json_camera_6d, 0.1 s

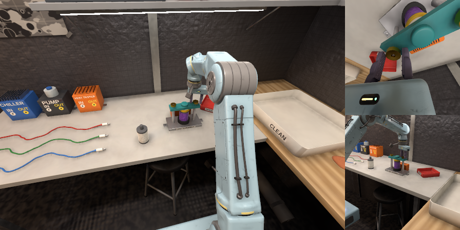R 104 -76 781, -1 77 64, -99 -10 10, 38. Base. Head -12 40. Camera 1426, 0 -77 -64
{"arm": {"position": [0.104, -0.076, 0.781], "rotation": [-0.140, 0.636, -0.759, -0.990, -0.097, 0.101], "gripper": 0.038}, "base": [0.000, 0.000, 0.000], "head": [-0.215, 0.692]}

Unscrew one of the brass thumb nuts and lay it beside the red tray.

{"arm": {"position": [0.108, -0.081, 0.787], "rotation": [-0.584, 0.515, -0.627, -0.812, -0.377, 0.446], "gripper": 0.038}, "base": [0.000, 0.000, 0.000], "head": [-0.216, 0.692]}
